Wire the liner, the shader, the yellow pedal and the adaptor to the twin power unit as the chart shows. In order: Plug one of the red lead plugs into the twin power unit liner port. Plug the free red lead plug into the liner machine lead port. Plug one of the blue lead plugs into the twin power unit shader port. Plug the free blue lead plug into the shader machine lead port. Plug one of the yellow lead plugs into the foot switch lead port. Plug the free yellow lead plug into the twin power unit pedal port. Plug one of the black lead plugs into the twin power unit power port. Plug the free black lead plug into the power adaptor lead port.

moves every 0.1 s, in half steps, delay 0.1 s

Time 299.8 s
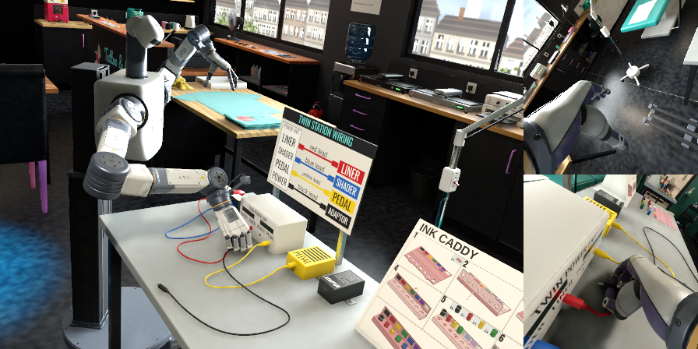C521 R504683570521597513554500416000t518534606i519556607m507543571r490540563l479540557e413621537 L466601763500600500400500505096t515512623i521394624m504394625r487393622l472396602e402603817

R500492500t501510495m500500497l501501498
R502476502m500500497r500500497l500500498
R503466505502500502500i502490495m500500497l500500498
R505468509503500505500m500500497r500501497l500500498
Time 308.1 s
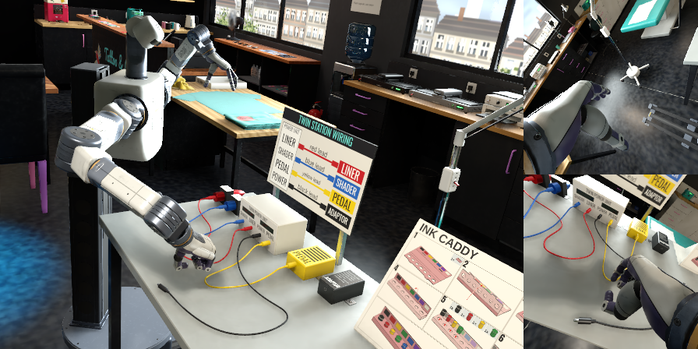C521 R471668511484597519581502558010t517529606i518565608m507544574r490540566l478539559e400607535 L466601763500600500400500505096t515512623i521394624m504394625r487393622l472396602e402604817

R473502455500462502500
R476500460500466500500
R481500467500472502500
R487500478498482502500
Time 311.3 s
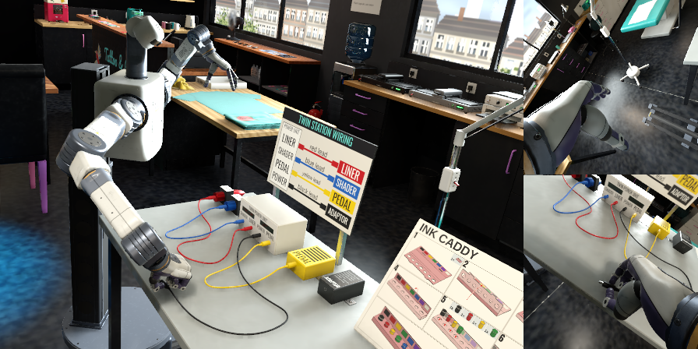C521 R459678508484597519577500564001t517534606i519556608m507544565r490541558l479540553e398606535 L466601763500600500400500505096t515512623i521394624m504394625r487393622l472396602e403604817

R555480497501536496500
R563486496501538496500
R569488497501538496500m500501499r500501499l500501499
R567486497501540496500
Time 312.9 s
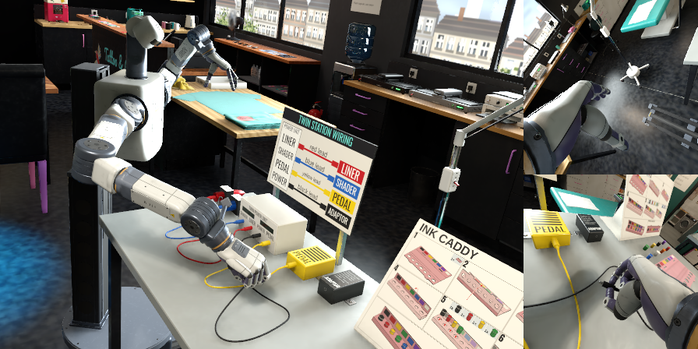C521 R514670505517597518591491461001t518535606i519556608m507545563r490543556l478542551e408612535 L466601763500600500400500505096t515512623i521394624m504394625r487393622l472396602e402604817

R567502499498540498500t501509496i502491495e547514508
R567502499498540498500
R567504499496540497500t501510495i502490495
R569502499496540497500
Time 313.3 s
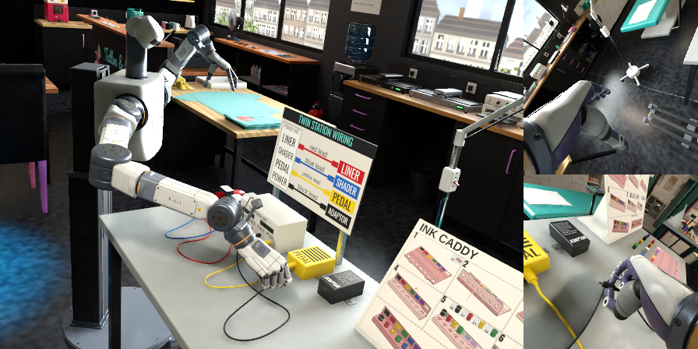C521 R526670505523596513579489440000t517535606i519556608m507545563r490543556l478542551e416615536 L466601763500600500400500505096t515512623i521394624m504394625r487393622l472396602e402604817

R567504499496540497500
R565506500496538497500
R559510501498534498500
R550518504498526498500
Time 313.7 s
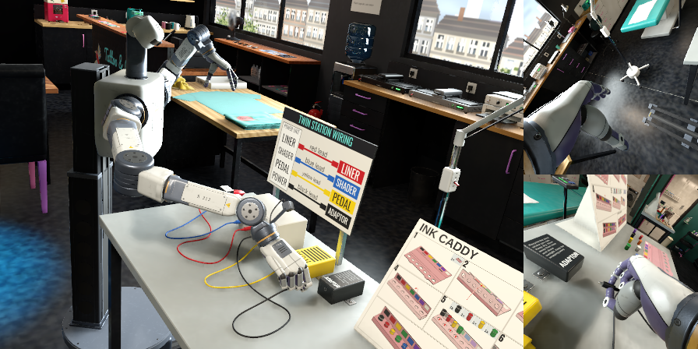C521 R542671504527596503558486420000t517535606i519555608m507545563r490543556l478542551e433620542 L466601763500600500400500505096t515512623i521394624m504394625r487393622l472396602e402604817

R535528508498514500500
R521528509t501509496i501492495
R507518505t501506498i500495497
Rt501505499i501496498
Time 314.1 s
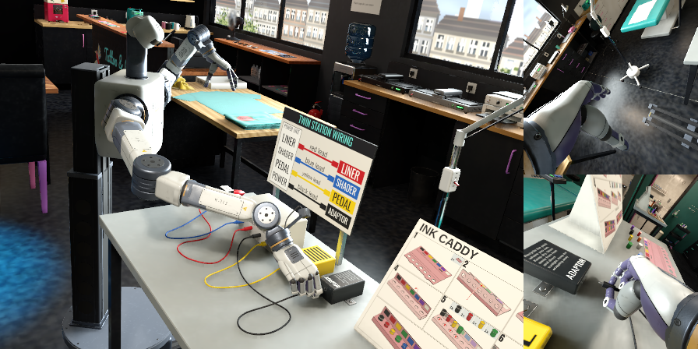C521 R547676506528596501553486417000t517535606i519556608m507545563r490543556l478542551e440623546 L466601763500600500400500505096t515512623i521394624m504394625r487393622l472396602e402604817

Rt501505498
hold
R502500500
R507500505500504500500
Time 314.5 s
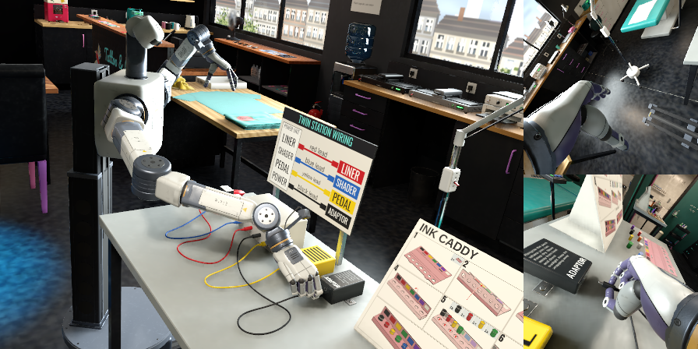C521 R547676506528596501553485417001t517534606i519556608m507545563r490543556l478542551e440623546 L466601763500600500400500505096t515512623i521394624m504394625r487393622l472396602e402604817

R516502513500508498500
R520502515500510498500
R520502513500510498500
R518502513500506500500
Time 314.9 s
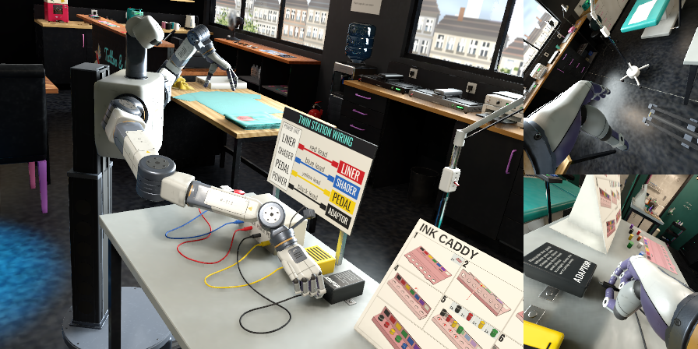C521 R550676508529596500548485413001t517534606i519556608m507545563r490543556l478542551e444624548 L466601763500600500400500505096t515512623i521394624m504394625r487393622l472396602e402604817

R517502511
R513500508
R511500506
R507500505
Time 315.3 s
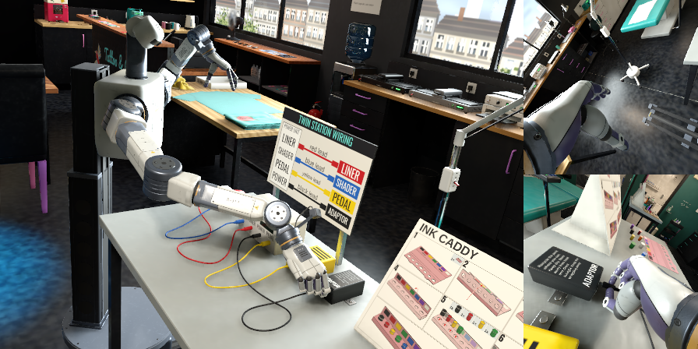C521 R553676510529596499547485413001t517534606i519556608m507545563r490543556l478542551e447624550 L466601763500600500400500505096t515512623i521394624m504394625r487393622l472396602e402604817

Ri501495497
Rt502507497i501494496
Rt502508497i501493496
Rt502509496i501492496
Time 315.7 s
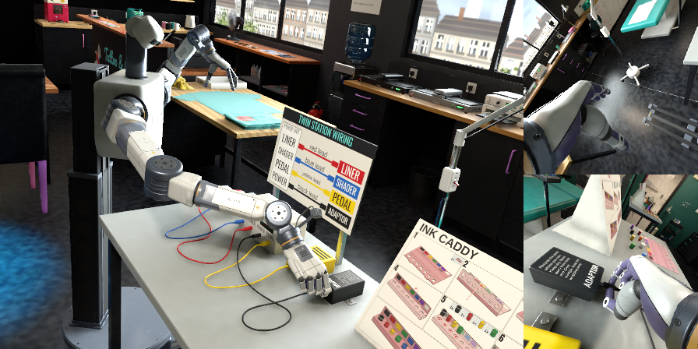C521 R553676510529596499547485413001t517535606i519556608m507545563r490543556l478542551e447624550 L466601763500600500400500505096t515512623i521394624m504394625r487393622l472396602e402604817

R503500505500506500500t503513493i502488493
R507500507500520500500t504517490i504485490
R511500510500526500500i503484490
R514500512500524500500t504518490
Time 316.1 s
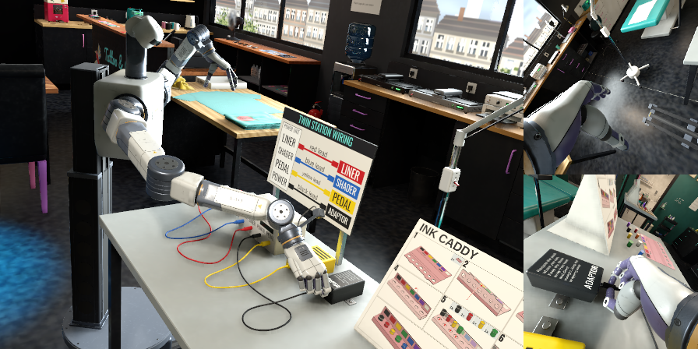C521 R553676510528596496537485408000t516535606i519555608m507545563r490543556l478542551e449625552 L465601763500600500400500505096t515512623i521394624m504394625r487393622l472396602e402604817

R516500513500520500500
R520502513500518500500
R520502515500516500500
R521502518500516500500
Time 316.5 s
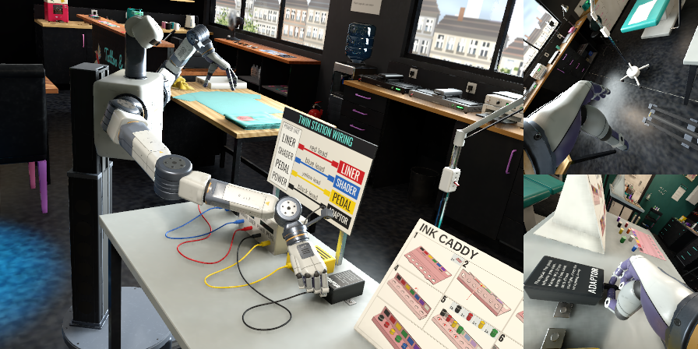C521 R554676511527596492524485404000t514536606i519555608m507545563r490543556l478542551e454625556 L465601763500600500400500505096t515512623i521394624m504394625r487393622l472396602e403604817

R521502520500514500500
R523502520
hold
R518498515
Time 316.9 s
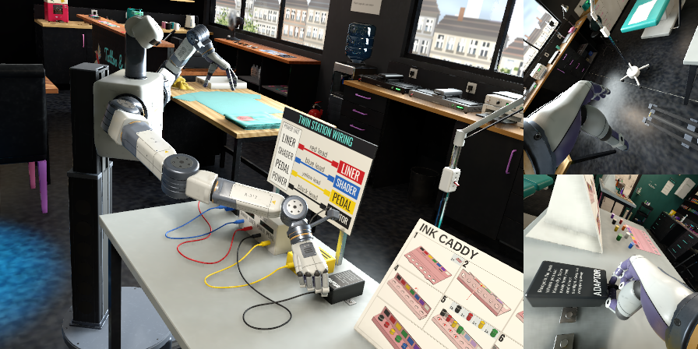C521 R555677511526596490518485403000t513536606i519556608m507545563r490543556l478542551e457625559 L465601763500600500400500505096t515512623i521394624m504394625r487393622l472396602e403604817

hold
Rt510517490
hold
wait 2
R505498507500484498500
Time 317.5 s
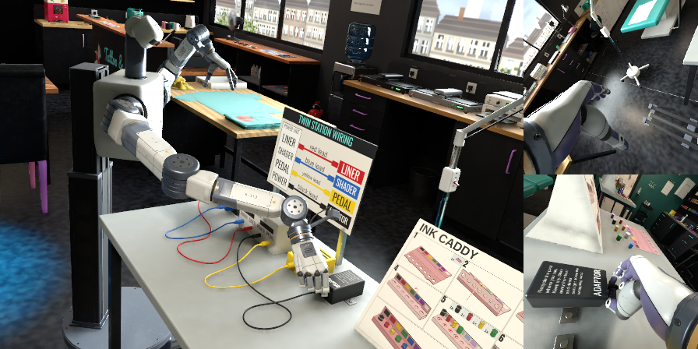C521 R555677511526596490518485403000t513536606i519556608m507545563r490543556l478542551e458625559 L465601762500600500400500505096t515512623i521394624m504394625r487393622l472396602e402604817

R496498499500470498500e457494463
R492498497500462500500
R493496495500462500500
R494496497500474500500
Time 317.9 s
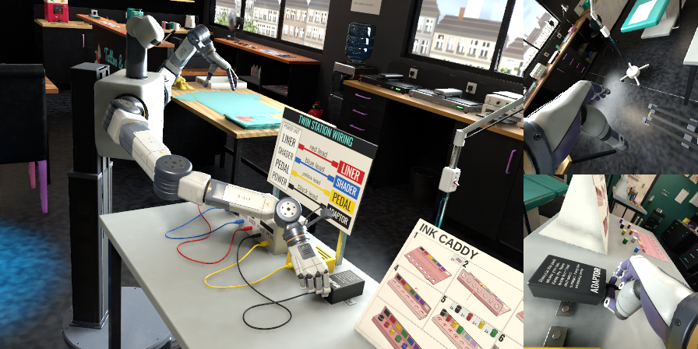C521 R555677511528596495537485408000t517535606i519555608m507545563r490543556l478542551e450624552 L466601763500600500400500505096t515512623i521394624m504394625r487393622l472396602e402604817

hold
hold
hold
hold
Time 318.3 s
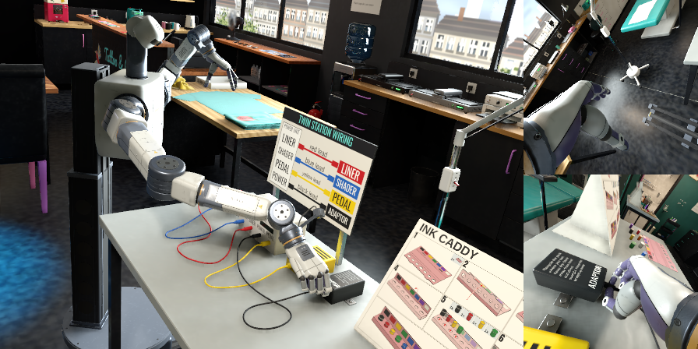C521 R554677511529596498544485411000t519535606i519555608m507545563r490543556l478542551e448624551 L466601763500600500400500505096t515512623i521394624m504394625r487393622l472396602e402604817

R498498498t502509495i502492495
R498500500t499500500i500499500
R498498500t500498500i500502500
Rt500496500i499504500
R498498498t500494500i499509499m500499503r500499502l500499501
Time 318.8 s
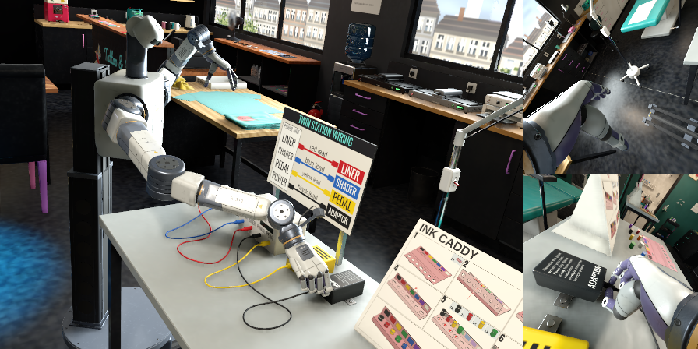C521 R554676511529596498544485411003t519533607i519557609m507545563r490543556l478542551e448624551 L466601763500600500400500505096t515512623i521394624m504394625r487393622l472396602e402604817

Rt499493501i499509499m500499506r501497503l501498505
Rt499498500i499505500r500498506l500499503
Rt499501499m499500506r500499504l501498503
Ri500499500m499500506l501498503
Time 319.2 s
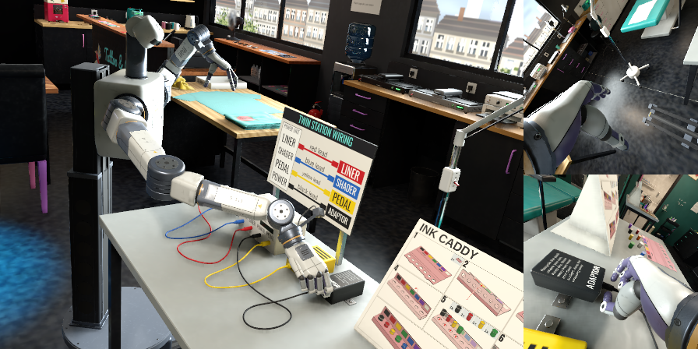C521 R554676510529596498543485411012t518527607i518566608m507544568r490540561l478540555e448624551 L466601763500600500400500505096t515512623i521394624m504394625r487393622l472396602e402604817

R496490499t499493501i499507500r500500502
R489470494r500500502l500500502
R473454492502496500500t499495500r500500502l500500502
R454450495502486502500r500500502
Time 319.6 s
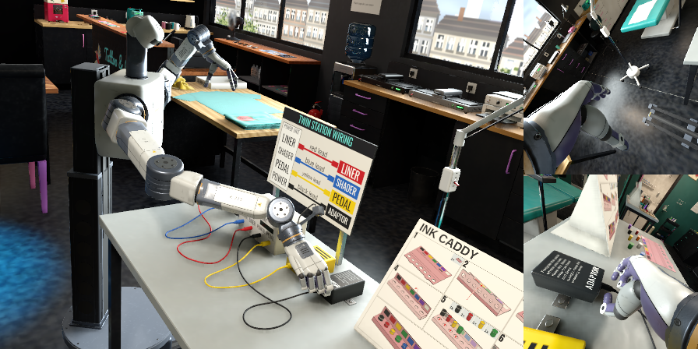C521 R553672510529596498544485411020t517522608i517572608m506544574r490540563l479538558e445622548 L466601763500600500400500505096t515512623i521394624m504394625r487393622l472396602e402604817

R437460500502476502500t500499499r500500502l500500501
R424472506504468503500r500500502l500501501
R420482509506462503500
R417486511504460503500
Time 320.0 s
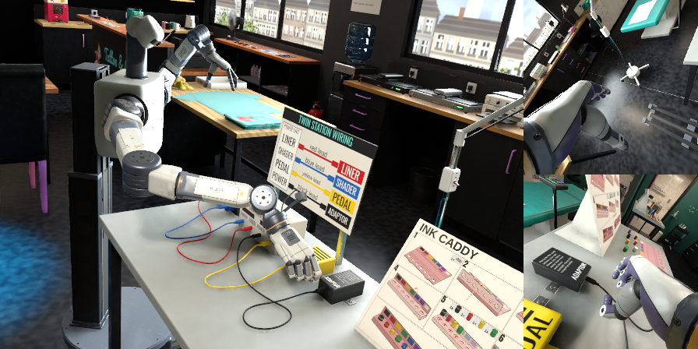C521 R539665511527596504559487420022t517521606i516572608m506544574r490540566l478539559e427617539 L466601763500600500400500505096t515512623i521394624m504394625r487393622l472396602e402604817

R417488513504462503500
R419486513504462503500
R417486511505460505500
R417486511505460505500
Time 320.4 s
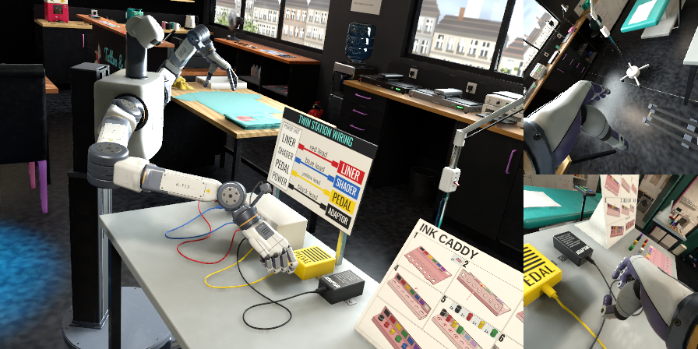C521 R523662514523597512578489438022t517521606i516572608m506544574r490540566l478539560e409611535 L466601763500600500400500505096t515512623i521394624m504394625r487393622l472396602e402604817

R417486511504462503500i500501500
R419486511504462503500
R419486511503460505500
R419488513503460505500e445478503
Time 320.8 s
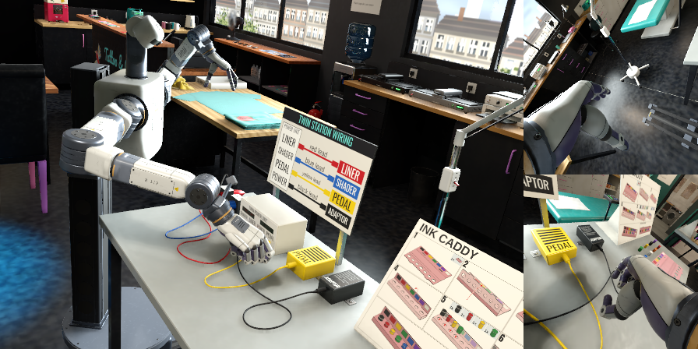C521 R506659516516597519592493461022t517521606i516573608m506544574r490540566l478539560e395603535 L466601763500600500400500505096t515512623i521394624m504394625r487393622l472396602e402604817

R419488513501462504500t500499500
R419486511501462504500
R417486511501462506500
R417486513501460506500
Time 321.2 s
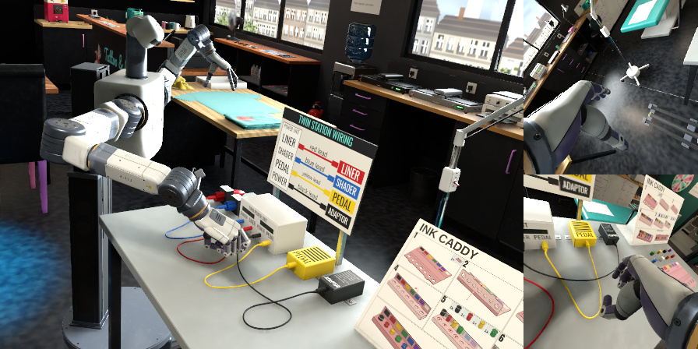C521 R489656519507597523599496487023t517520606i516573608m506544574r490540566l478539560e384599537 L466601763500600500400500505096t515512623i521394624m504394625r487393622l472396602e402604817

R421486512501462504500i500501499
R427488511503464505500
R438490510503470505500
R446492508501474504500
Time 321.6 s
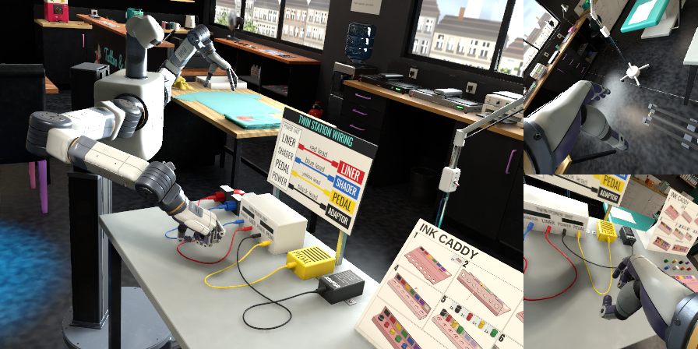C521 R473654522498597524599499512024t517520606i516574607m506544574r490540566l478539560e376598539 L466601763500600500400500505096t515512623i521394624m504394625r487393622l472396602e402604817

R463496506502482502500
hold
hold
hold
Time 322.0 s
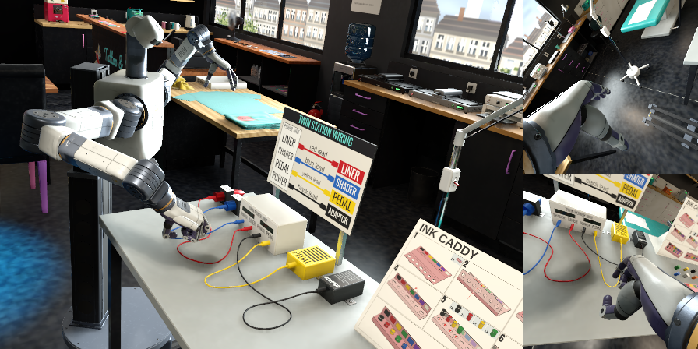C521 R466653523495597524597499522024t517520606i516574607m506544574r490540566l478539560e374597539 L466601763500600500400500505096t515512623i521394624m504394625r487393622l472396602e402604817

hold
hold
hold
hold
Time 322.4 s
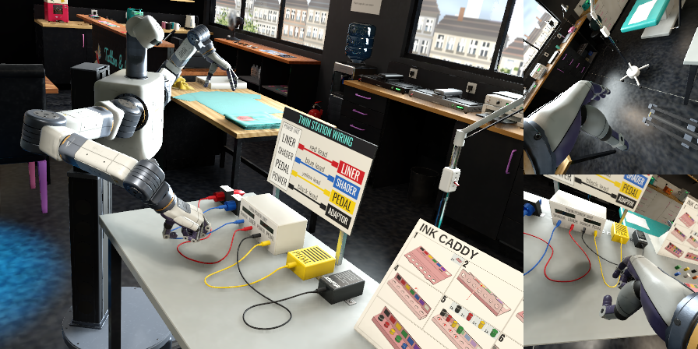C521 R467653523495597525597500522024t517520606i516574607m506544574r490540566l478539560e375597539 L466601763500600500400500505096t515512623i521394624m504394625r487393622l472396602e402604817

hold
hold
hold
hold
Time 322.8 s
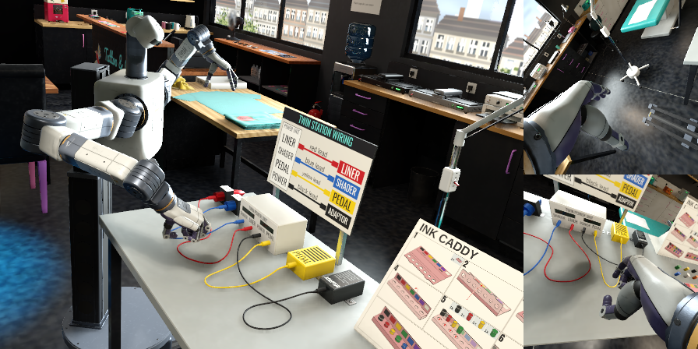C521 R467653523495597525597500522024t517520606i516574607m506544574r490540566l478539560e375597539 L466601763500600500400500505096t515512623i521394624m504394625r487393622l472396602e402604817

hold
hold
hold
hold
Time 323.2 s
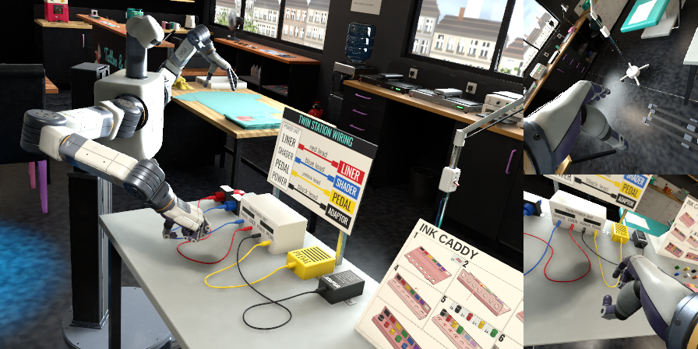C521 R467653523495597525597500522024t517520606i516574607m506544574r490540566l478539560e375597539 L466601763500600500400500505096t515512623i521394624m504394625r487393622l472396602e402604817

done
